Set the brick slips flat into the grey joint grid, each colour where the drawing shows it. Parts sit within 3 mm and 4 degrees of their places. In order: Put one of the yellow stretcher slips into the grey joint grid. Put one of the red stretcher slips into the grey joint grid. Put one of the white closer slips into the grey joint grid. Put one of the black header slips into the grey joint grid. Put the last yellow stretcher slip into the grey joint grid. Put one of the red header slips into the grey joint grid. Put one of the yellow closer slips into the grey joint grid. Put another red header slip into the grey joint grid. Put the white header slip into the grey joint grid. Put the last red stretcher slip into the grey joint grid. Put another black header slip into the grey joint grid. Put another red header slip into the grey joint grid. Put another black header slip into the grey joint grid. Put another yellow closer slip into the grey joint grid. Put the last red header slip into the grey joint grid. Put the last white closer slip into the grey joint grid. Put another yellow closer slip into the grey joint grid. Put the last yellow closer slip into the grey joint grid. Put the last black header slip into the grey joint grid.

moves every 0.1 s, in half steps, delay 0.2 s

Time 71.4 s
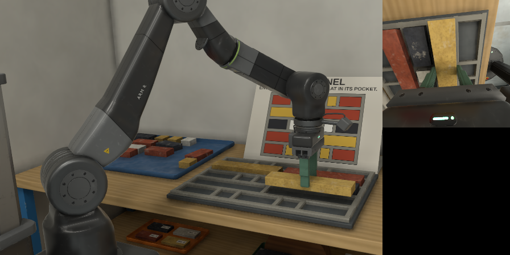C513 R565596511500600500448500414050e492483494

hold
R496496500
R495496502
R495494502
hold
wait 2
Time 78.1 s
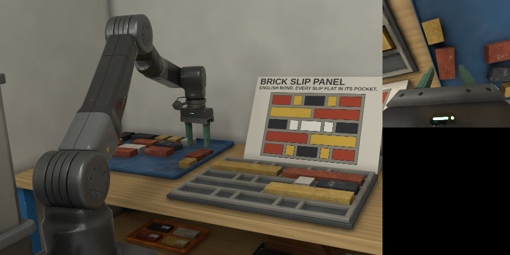C513 R499597619500600500423500563062e458500545

R501538498
R501530498
R499516497
R499506497
hold
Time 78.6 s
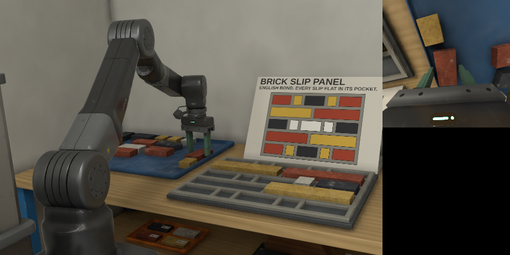C513 R499605619500600500423500563062e459503547

R499502497500500500460
R499502497500500500460
R499502497502500501460
hold
R498502499500500500460
R498502499498500499490
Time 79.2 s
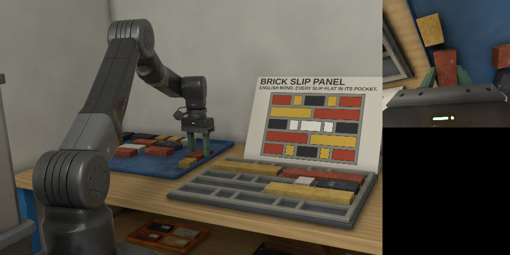C513 R499605619500600500423500563050e459503547

R498502499500500500490
R498502499499498502490
hold
R499502497500500500500
hold
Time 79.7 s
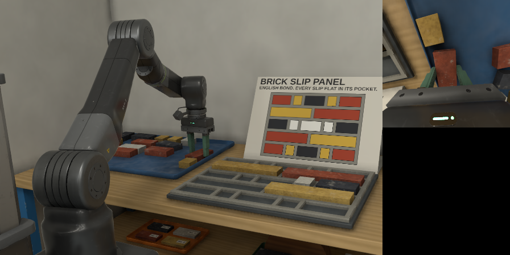C513 R499605619500600500422500563050e459503547

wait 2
R499486497
R499468497
R504446493500496500500
R511436483500492500500
R525442461500480500500
R537456443502468501500
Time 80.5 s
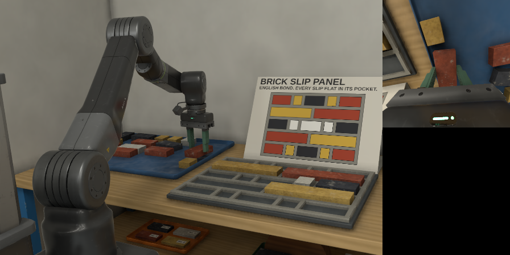C513 R499599618500600500422500562050e459500545

R547472430500464500500
R550482427500464500500
R552488428500462500500
R553490426498462499500
R555494427498464499500
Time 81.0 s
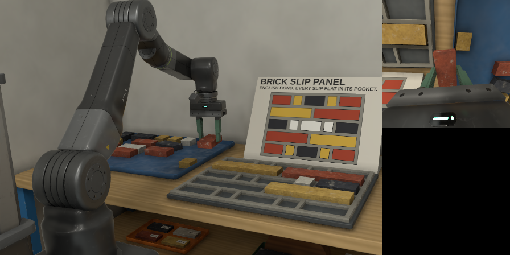C513 R510589604500600500408500538050e463491534

R556496430500464500500
R559498432500462500500
R560498435500462500500
R561498437500462500500
R563498438498462499500
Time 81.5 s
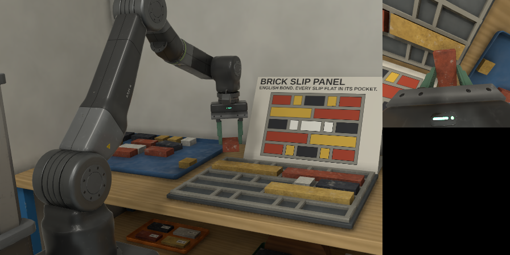C513 R526588585500600500400500503050e470486525

R568498441499462497500
R570498445501462498500
R571496447500464500500
R574496451500464500500
R574498456500462500500
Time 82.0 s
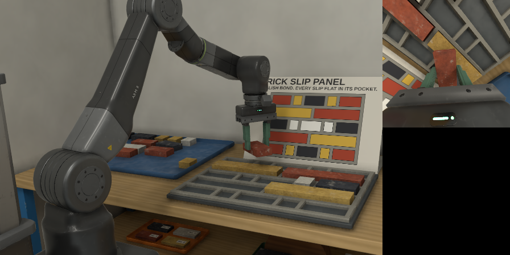C513 R544589568500600500406500467050e479487518

R576498459500462500500
R578496460499462497500
R579498463499462497500
R581498468501464498500
R581502471500464500500
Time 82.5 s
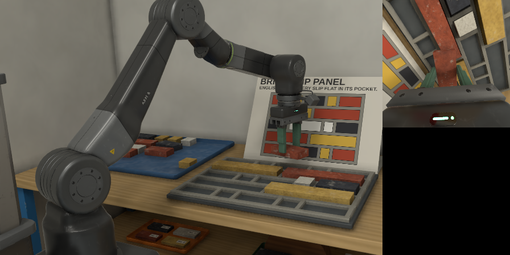C513 R566588557500600500424500435050e492493515

R586504471500468500500
R588508472501476498500
R579514475501488498500
R566520479
R548522487
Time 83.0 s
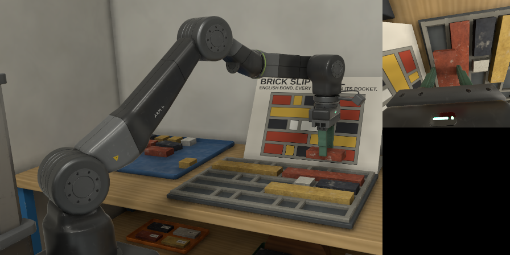C513 R590590549500600500447500415050e507507514

R530520491
R514510496
hold
R498496499
hold
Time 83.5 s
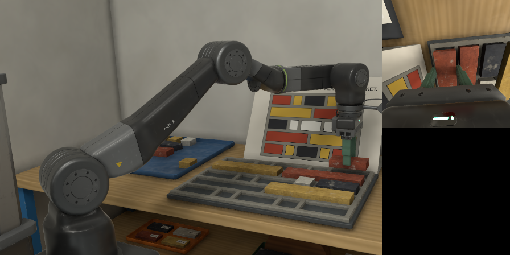C513 R602596545500600500448500415050e516519514

hold
hold
R496496500
R495496502
R495496502
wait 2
R498508499
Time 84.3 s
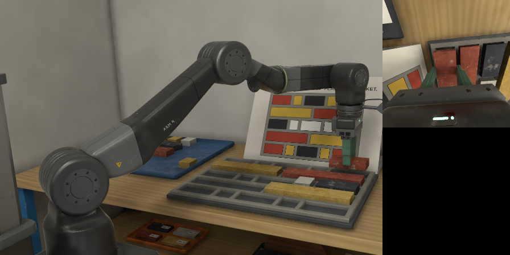C513 R602596546500600500448500415050e516519514

R498520499
R498528499
R496526500
R496520500
R496510498
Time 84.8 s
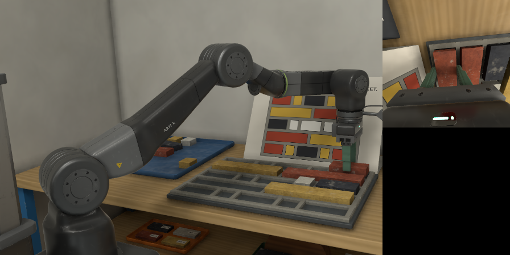C513 R602601546500600500448500415050e517521515

R498502499
hold
hold
R498502499500500500514
R498502499500500500505
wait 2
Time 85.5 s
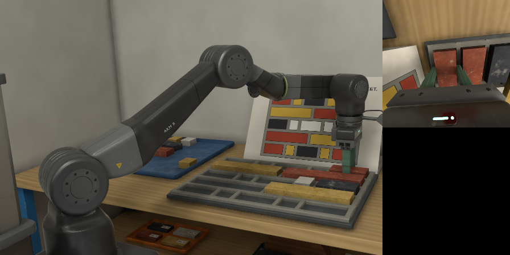C513 R602603546500600500448500415050e517522515

R496490498
R496474498
R486458504
R469452511
R444456520
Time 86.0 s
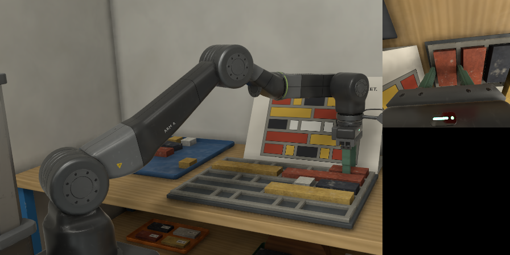C513 R602601545500600500448500415055e517521515

R419466529
R402478534
R396488537
R395494539500500500507
R397496540
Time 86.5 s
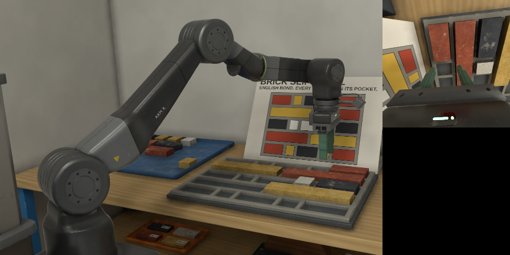C513 R585592552500600500448500415055e504505515

R399496541
R398498543
R398498543
R399498544
R400498546
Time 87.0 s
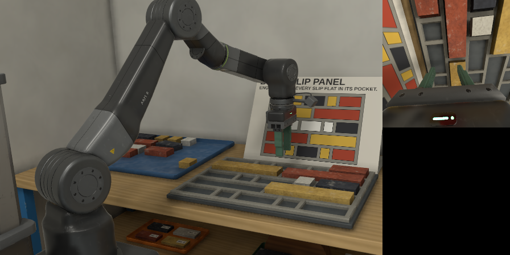C513 R557591563500600500448500415055e487491518

R399498548
R401498549
R401498549
R403498550
R405500551
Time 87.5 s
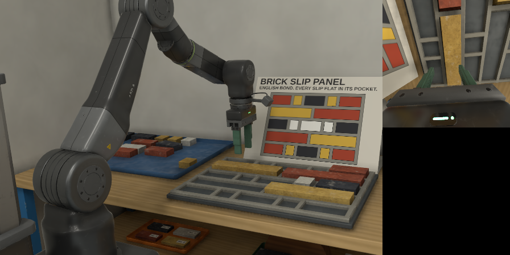C513 R530591576501600500448500415062e472485521

R405502551
R405504554
R414510549
R427516543
R443518531
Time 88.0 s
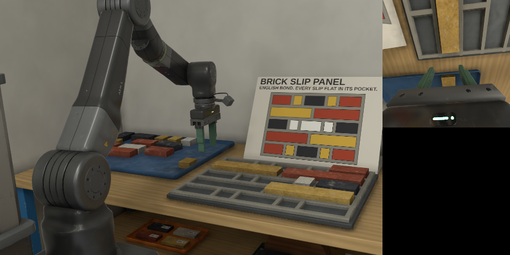C513 R503592590501600500448500415062e458483526

R459520521
R477516513
R491506504
R498500499
hold
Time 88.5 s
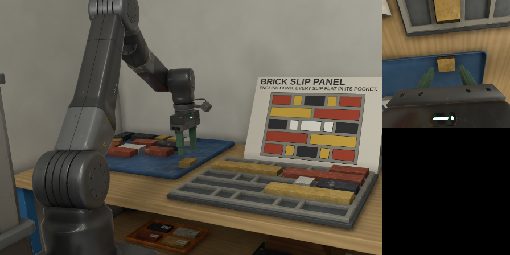C513 R489597599500600500448500415062e453486531

hold
hold
hold
R502498496
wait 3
R499518497
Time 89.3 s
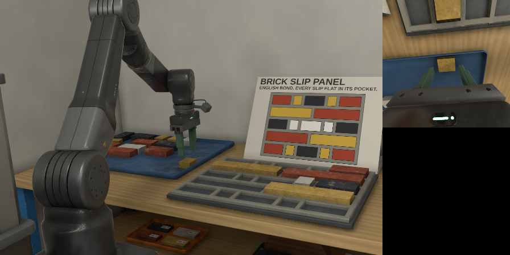C513 R489597598500600500448500415062e453486531

R499534497
R501538498
R501530498
R499518497
R499506497
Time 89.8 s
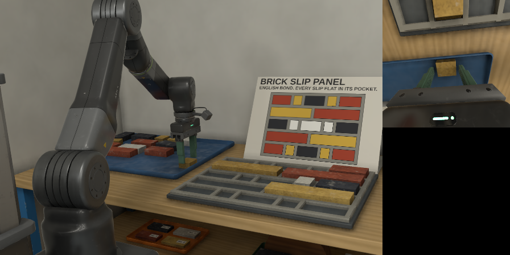C513 R490604598500600500448500415062e453488534

hold
R501498498500500500460
R501498498500500500460
R501500498500500500460
R498500499500500500460
R498498499500500500490
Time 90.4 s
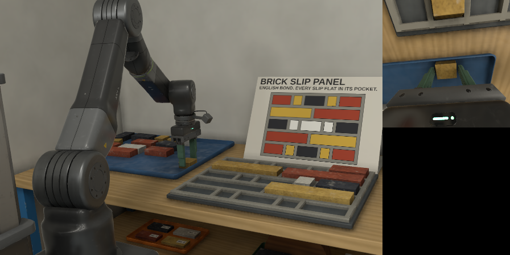C513 R490606598500600500448500415050e454489535

R499498497500500500490
R501498498500500500490
hold
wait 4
R499484497
R499466497
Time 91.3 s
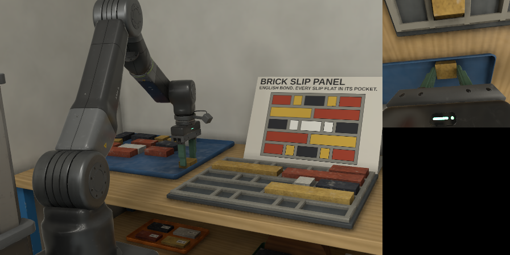C513 R490606598500600500448500415049e454489535

R505448496
R515440490
R542444473
R571458456
R586472449
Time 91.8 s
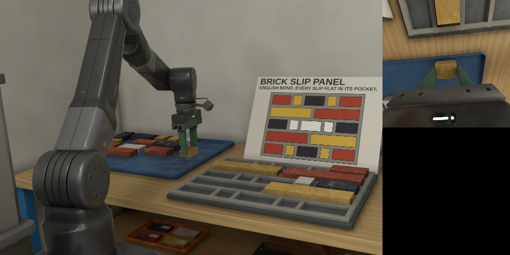C513 R492594597500600500448500414049e453485530

R591482449
R591490449
R591496449
R593498450
R594498453
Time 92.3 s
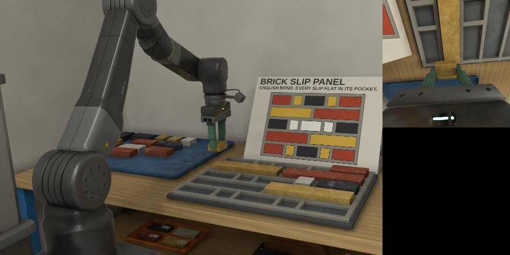C513 R516589584500600500448500415049e463483523

R593500454
R594498455
R595498458
R595498458
R594500460
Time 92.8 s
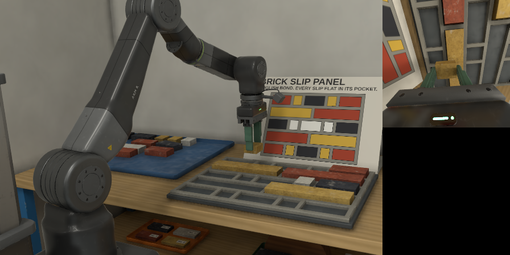C513 R543589571500600500448500415049e477487520

R596502461
R597506463
R593510466
R580516470
R563520475
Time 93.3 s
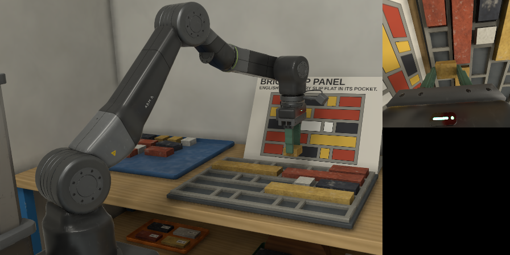C513 R570590561499600500448499415049e493496519

R546522482
R529520488
R512510495
R501502498
hold
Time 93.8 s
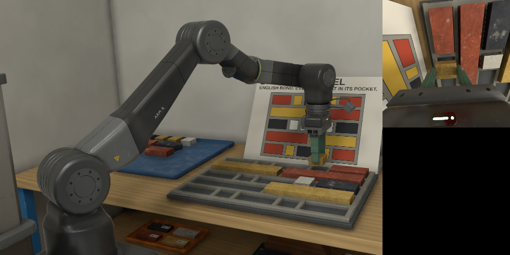C513 R584596556500600500448500415049e505507518

hold
hold
hold
R495496502
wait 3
R496508498
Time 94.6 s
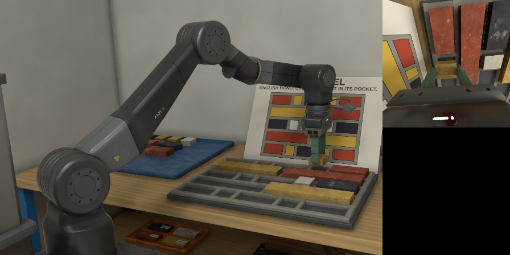C513 R584596556500600500448500415049e505507519

R496520498500498500500
R498528499
R498528499
R496522498
R498510499
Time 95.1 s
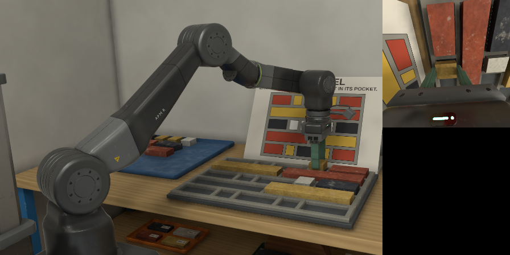C513 R584601556500600500449500414049e506509519

R497502501
hold
hold
R497502501500500500514
R498502499500500500505
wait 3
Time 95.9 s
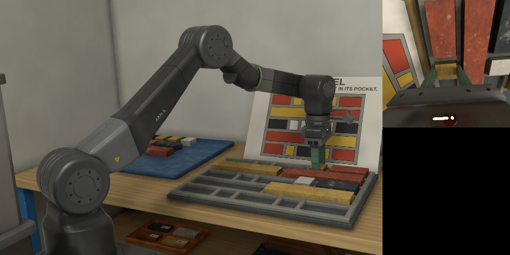C513 R584603556500600500449500414049e506510520

hold
R496490500
R496474500
R487458502
R471450507
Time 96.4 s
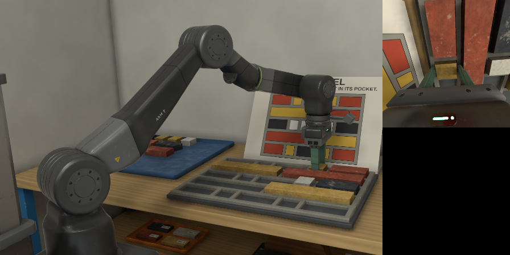C513 R584603556500600500449500414054e506510519

R444454515
R416466525
R399478532
R393486534
R393492535500500500508
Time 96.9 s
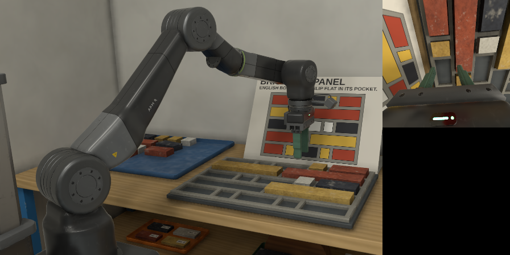C513 R570592561500600500449500414054e497499518

R393496538
R396498542
R398498543
R400498546
R400498551
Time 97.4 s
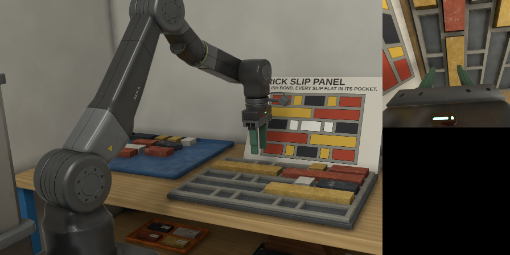C513 R541591571501600500449500414057e479488520

R403500554
R405498558502498501500
R408498562
R410498565
R415500570
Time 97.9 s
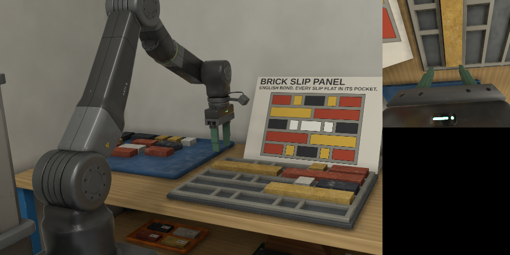C513 R514591586501600500449500414062e465484524

R418500572
R420498573
R423498577
R423500579
R427500581
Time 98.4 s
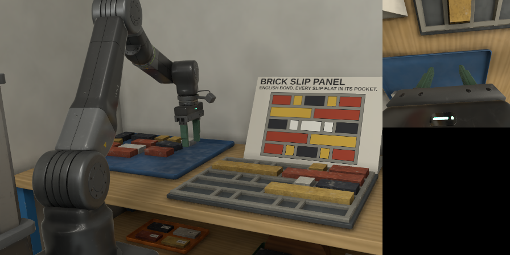C513 R491591606501600500449500414062e454487533

R429502582500498500500
R431506583
R436510577
R447514565
R462518550
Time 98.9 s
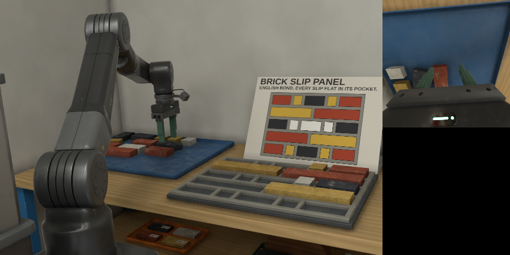C513 R471592629501600499450500413062e445498546

R472520535
R482514520
hold
R500500500
hold
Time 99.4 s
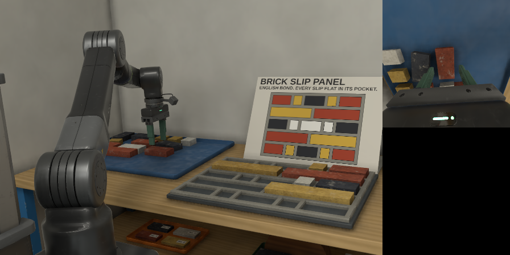C513 R462597640501600500450500413062e440508555

hold
hold
R502496496
R505496496
hold
R502498496
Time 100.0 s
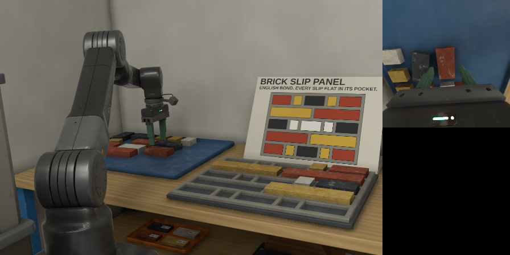C513 R462597640501600500450500413062e440508555

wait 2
R502518496500502500500
R501536498500504500500
R501538498
R499530497
R499518497502500501500
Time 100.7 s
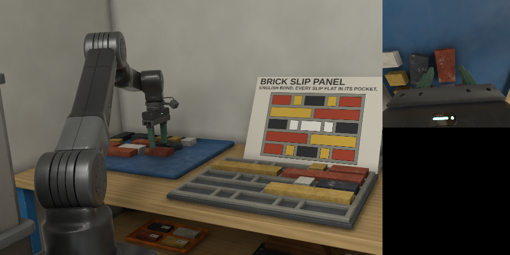C513 R463601640501600500449500414062e440510556

R501506498
hold
hold
R499498497500500500460
R499498497500500500460
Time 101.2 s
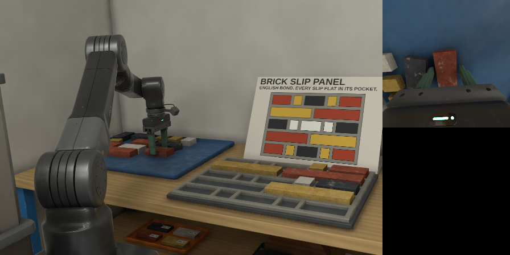C513 R463606640500600500449500414062e440511557

R501498498500500500460
hold
R502498496500500500490
R502498496500500500490
R501498498500500500490
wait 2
R499482497
R500464496
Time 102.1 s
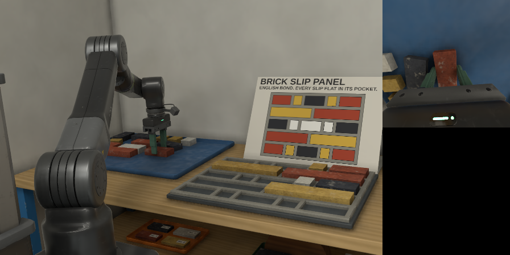C513 R463606640500600500449500414050e440512557

R506444489
R513434480
R532440453
R551454425
R562470410
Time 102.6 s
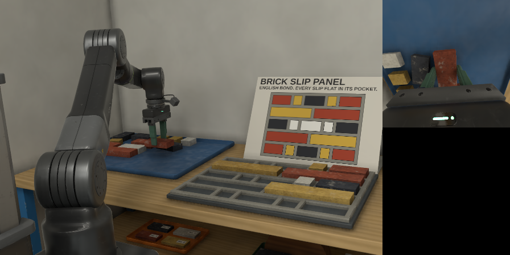C513 R464596638500600500449500414050e441506554

R564482407
R561492408
R562494406
R564496407
R564496407
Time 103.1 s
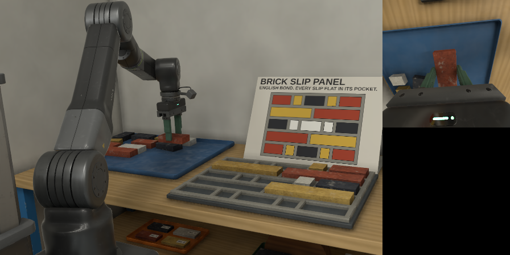C513 R480589616500600500449500414050e448490538

R562498406
R562496406
R563496409
R563498409
R562498406
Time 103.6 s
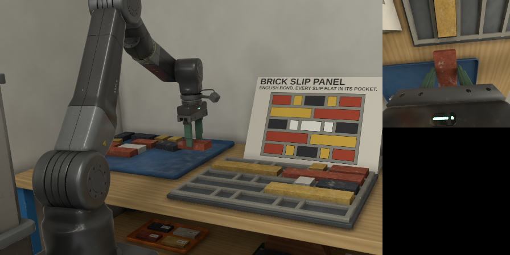C513 R498589590500600500449500414050e455481524

R562496406
R561498408
R563498409
R563498409
R561496408
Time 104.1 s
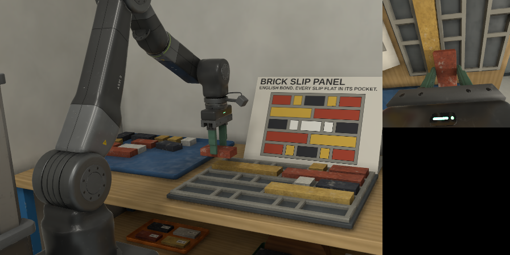C513 R515589565500600500449500414050e462476512

R561496408
R561498408
R561498408
R563498409
R563498409
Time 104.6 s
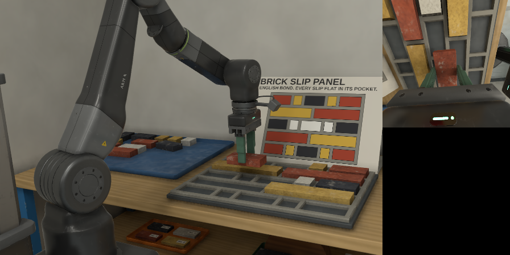C513 R533589540500600500449500414050e470474501

R561498408
R561498408
R561498408
R560504410
R559508411
